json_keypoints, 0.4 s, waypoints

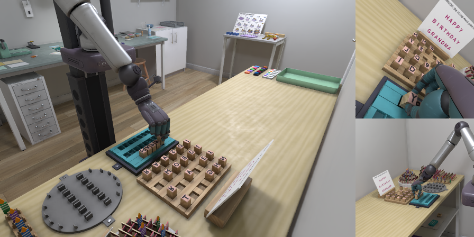R 578 -103 59, 1 0 -100, 100 2 1, 7, tips 15 32 124, 16 61 125, 7 45 63, -10 43 56, -22 42 51. Camera 1024 -537 503, -55 66 -51, 76 65 2
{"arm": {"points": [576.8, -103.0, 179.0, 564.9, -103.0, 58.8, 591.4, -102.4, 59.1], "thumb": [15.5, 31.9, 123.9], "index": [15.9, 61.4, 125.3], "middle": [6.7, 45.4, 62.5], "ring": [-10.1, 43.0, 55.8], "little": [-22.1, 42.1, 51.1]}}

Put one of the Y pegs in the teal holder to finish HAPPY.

{"arm": {"points": [576.6, -102.7, 158.1, 568.1, -102.7, 37.9, 588.1, -102.3, 38.2], "thumb": [20.4, 69.7, 105.0], "index": [23.3, 23.0, 103.4], "middle": [6.6, 44.6, 63.2], "ring": [-10.2, 43.3, 55.5], "little": [-21.7, 42.2, 51.2]}}
